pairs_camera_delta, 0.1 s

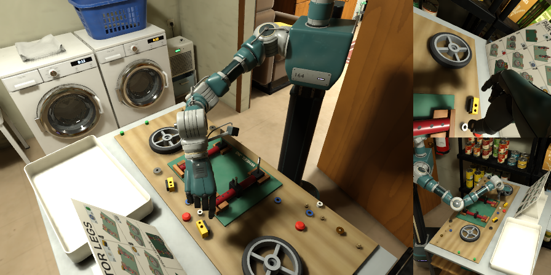R 5 178 718, 5 76 65, 15 63 -76, 43, tips 15 6 125, 15 85 126, 6 44 74, -10 40 66, -21 39 60. Base. Camera 703, -5 -77 -64

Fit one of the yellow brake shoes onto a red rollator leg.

position x=-15 y=+36 z=+4 rotation rx=-1.0 ry=-9.6 rz=-7.9 grip=-9 thumb thumb_x=+1 thumb_y=+10 thumb_z=+0 index index_x=+1 index_y=-11 index_z=-1 middle middle_x=+0 middle_y=+0 middle_z=-2 ring ring_x=+0 ring_y=+0 ring_z=-2 little little_x=+0 little_y=+1 little_z=-2 | base forward=+0 left=+0 turn_left=+0.0
